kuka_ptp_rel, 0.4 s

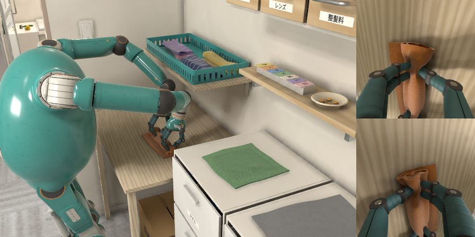R joints 81 29 -86 69 98 -77 -126, 449 -55 26, -26 4 -97, -97 1 26, 14, tips 0 -14 143, 12 17 145, -12 17 145. L joints 93 32 -111 73 -61 62 47, 445 97 24, -27 -4 -96, 96 1 -27, 16, tips 0 15 142, 12 -18 145, -12 -18 145. Torso joints 484. Base. Camera -68 -1414 868, 34 83 -43, 92 -39 -3

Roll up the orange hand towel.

R: PTP_REL {A1 -0.19, A2 -0.41, A3 0.34, A4 -0.96, A5 1.22, A6 -1.49, A7 -0.73}
R: GRIP(0.0)
R: SET_thumb({thumb_x 0.0, thumb_y 1.9, thumb_z -0.7})
R: SET_index({index_x 0.0, index_y -2.2, index_z -0.5})
R: SET_middle({middle_x 0.0, middle_y -3.3, middle_z -0.9})
L: PTP_REL {A1 -0.26, A2 -0.30, A3 0.39, A4 -0.77, A5 1.18, A6 1.77, A7 -0.68}
L: GRIP(0.2)
L: SET_thumb({thumb_x 0.0, thumb_y -1.3, thumb_z -0.1})
L: SET_index({index_x 0.0, index_y 2.2, index_z 0.1})
L: SET_middle({middle_x 0.0, middle_y 1.6, middle_z 0.1})
